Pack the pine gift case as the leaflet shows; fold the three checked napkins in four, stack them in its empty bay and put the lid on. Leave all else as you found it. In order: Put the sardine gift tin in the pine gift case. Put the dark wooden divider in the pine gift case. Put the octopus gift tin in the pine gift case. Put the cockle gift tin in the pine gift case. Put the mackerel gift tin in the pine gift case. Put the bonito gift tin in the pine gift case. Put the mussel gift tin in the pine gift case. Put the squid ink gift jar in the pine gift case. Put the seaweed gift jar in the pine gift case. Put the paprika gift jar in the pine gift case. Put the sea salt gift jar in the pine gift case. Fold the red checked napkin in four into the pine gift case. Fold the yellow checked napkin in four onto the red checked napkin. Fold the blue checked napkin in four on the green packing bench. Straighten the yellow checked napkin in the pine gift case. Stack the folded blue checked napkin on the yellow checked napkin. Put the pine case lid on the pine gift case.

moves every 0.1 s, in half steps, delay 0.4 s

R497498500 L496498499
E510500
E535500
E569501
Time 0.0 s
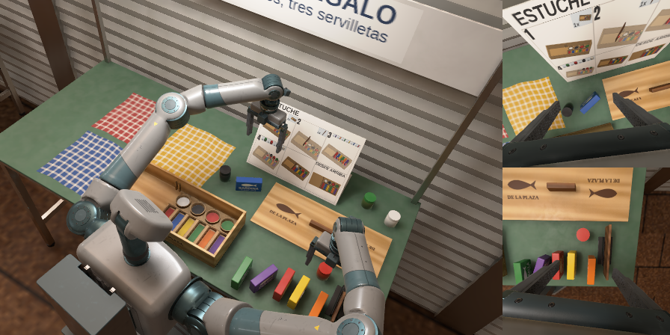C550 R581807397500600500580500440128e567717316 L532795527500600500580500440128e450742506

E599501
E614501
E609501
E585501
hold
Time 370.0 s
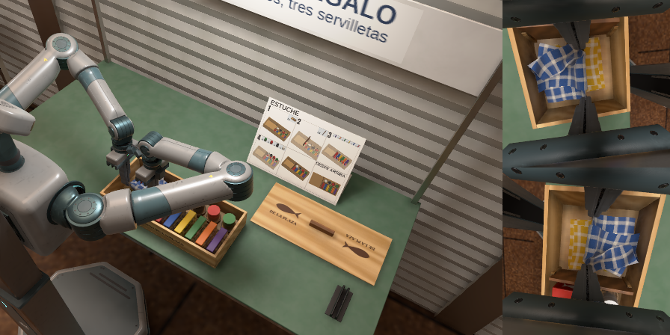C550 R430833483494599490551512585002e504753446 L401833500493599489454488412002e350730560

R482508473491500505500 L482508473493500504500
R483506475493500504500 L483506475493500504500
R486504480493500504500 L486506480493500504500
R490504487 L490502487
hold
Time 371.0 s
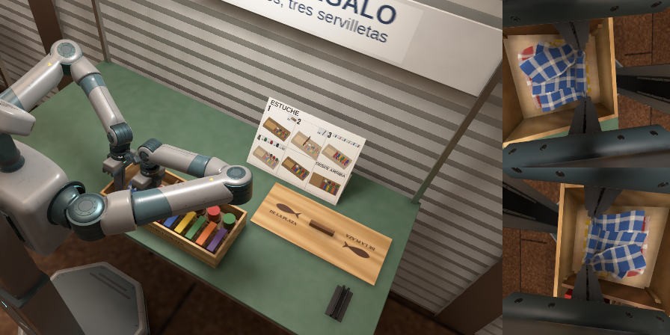C550 R424838474488597479550524583002e504758445 L396837490488597479455476414002e351737561

R498492501501500497500 L499492503502500499500
R500484504 L500484504
R503474510503500498500e498474501 L503474510503500498500
R505466513503500498500e501468497 L505466513503500498500
R506460515505500497500e499466498 L507460517505500497500
R507456517505500497500 L507458517505500497500
R507454517505500497500 L507454517505500497500
R507454517505500497500 L507454517505500497500
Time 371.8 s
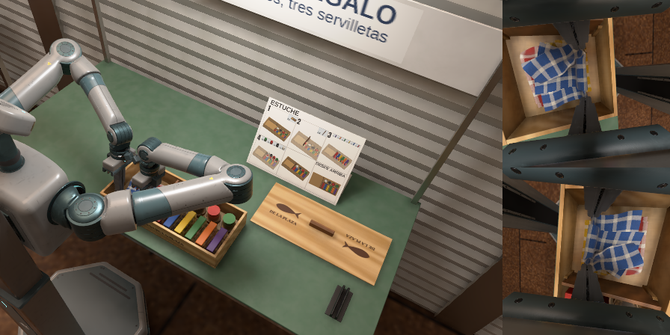C550 R425836475489597480550523584002e504757446 L396836491488597480455477414002e351736561

R507454517505500497500 L509454516505500497500
R506452515505500497500 L506452515505500497500
R507446517505500497500 L507448517505500497500
R507440517504500495500 L508440518505500497500
R509428520506500494500 L509430520507500496500e478452490
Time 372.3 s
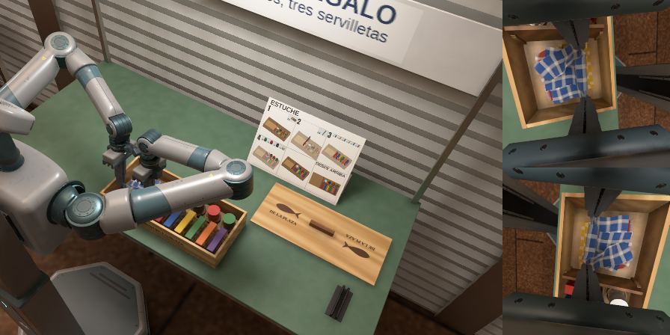C550 R427827478490598484550519584002e504750445 L398827495490598483455481413002e349729561

R509422520506500494500 L509420520507500496500e476446486
R510416522507500496500 L510416522507500496500
R511414523507500496500e493446488 L511414523507500496500
R516416530507500496500 L516418530507500496500
R521422539507500496500 L521422539509500495500
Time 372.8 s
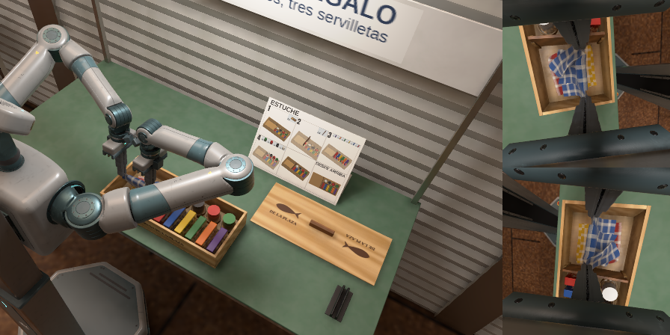C550 R429816482493599488551514585002e504742444 L400816498492599487454485412002e345721560

R529434553509500495500 L529434553509500495500
R537446566509500495500 L537446566509500495500
R546462582510500494500 L546462582510500494500e491494501
R551474595510500494500 L551474595510500494500e497500502
R555482602511500491500 L555484602512500493500e503506501
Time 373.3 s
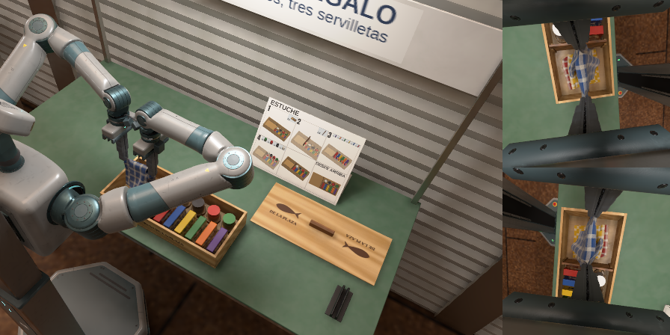C550 R432801487495600492551509586002e502732441 L403801503495600492454490412002e340711557

R556488604511500491500 L556488604512500493500e508514505
R559494604512500493500 L559494604512500493500e514520504
R559498604512500493500 L559498604510500494500e518522503
R559506600510500494500 L557506601510500494500
R555510598509500495500e487510540 L555510598509500495500
